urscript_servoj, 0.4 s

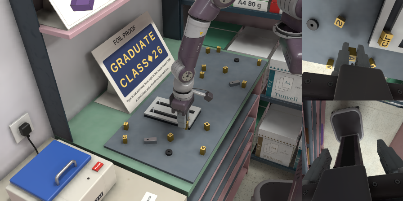R joints -27 0 20 143 0 17 27, 235 -98 1153, 0 0 -100, 0 -100 0, 94. L joints 116 53 28 81 0 18 -46, -120 557 945, 0 1 -100, 94 -33 -1, 17. Torso joints 905. Base. Camera -1059 507 1783, 78 13 -61, 12 -99 -7
servoj([-0.4701, -0.0064, 0.3478, 2.5010, -0.0019, 0.3005, 0.4721]) # right
rq_move(0) # right
servoj([2.0246, 0.9220, 0.4843, 1.4186, 0.0027, 0.3057, -0.7948]) # left
rq_move(208) # left
set_torso([0.905])
set_base([0.000, 0.000, 0.0000])

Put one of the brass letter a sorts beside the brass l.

servoj([-0.4698, -0.0071, 0.3476, 2.5014, 0.0005, 0.3008, 0.4692]) # right
servoj([1.8509, 0.9100, 0.4873, 1.4261, -0.0075, 0.3104, -0.6338]) # left
rq_move(255) # left
set_base([0.000, 0.000, -0.0003])
